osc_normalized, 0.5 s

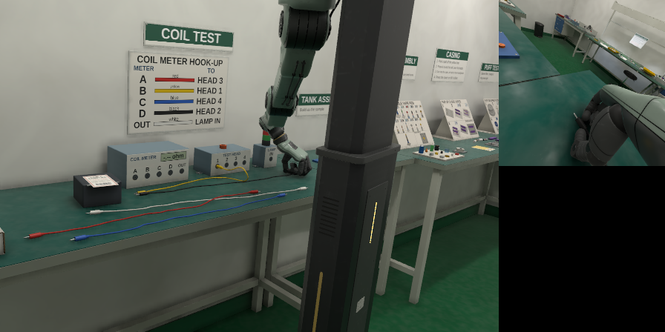R 396 -585 -3, 4 -15 -99, -97 -25 0, 9, tips 22 37 128, 24 76 130, 8 52 89, -13 48 79. Base. Camera -566 1073 510, 57 -78 -25, -79 -60 8

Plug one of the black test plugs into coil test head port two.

[0.000, 0.000, 0.000, 0.000, 0.000, 0.000, 0.98, 0.001, 0.016, 0.006, 0.007, -0.044, 0.004, 0.000, 0.000, 0.000, 0.000, 0.000, 0.000, 0.000, 0.000, 0.000]
